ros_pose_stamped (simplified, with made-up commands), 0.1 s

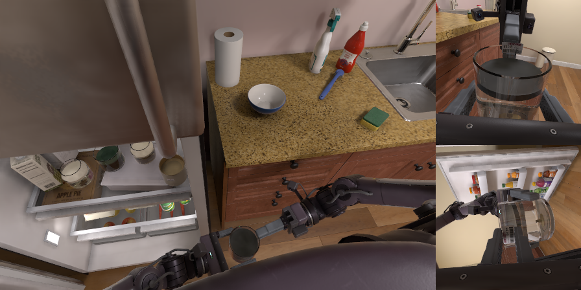R 253 -198 231, -1 98 -21, 0 -21 -98, 17. L 249 -152 178, 2 -98 -20, -100 -2 0, 82. Camera 123 -27 877, 56 -20 -80, -34 -94 0
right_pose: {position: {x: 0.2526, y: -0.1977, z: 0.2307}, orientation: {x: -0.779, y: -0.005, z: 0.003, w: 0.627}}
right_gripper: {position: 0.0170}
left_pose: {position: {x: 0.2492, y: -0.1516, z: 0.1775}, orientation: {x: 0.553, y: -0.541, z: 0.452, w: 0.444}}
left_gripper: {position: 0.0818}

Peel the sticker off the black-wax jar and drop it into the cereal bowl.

right_pose: {position: {x: 0.2519, y: -0.1956, z: 0.2322}, orientation: {x: -0.775, y: -0.006, z: 0.003, w: 0.631}}
right_gripper: {position: 0.0158}
left_pose: {position: {x: 0.2491, y: -0.1566, z: 0.1789}, orientation: {x: 0.555, y: -0.544, z: 0.448, w: 0.441}}
left_gripper: {position: 0.0719}
